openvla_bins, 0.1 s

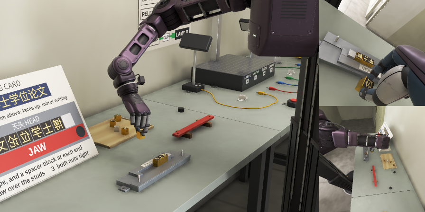R -56 76 1553, -3 95 31, 61 26 -74, 7, tips 13 26 104, 13 51 105, 6 38 53, -9 35 48, -18 35 43. Base. Camera 1448, 3 -95 -31

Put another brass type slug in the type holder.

134 135 113 129 113 123 0 128 128 128 128 128 128 128 128 128 128 128 128 128 128 128 128 128 128
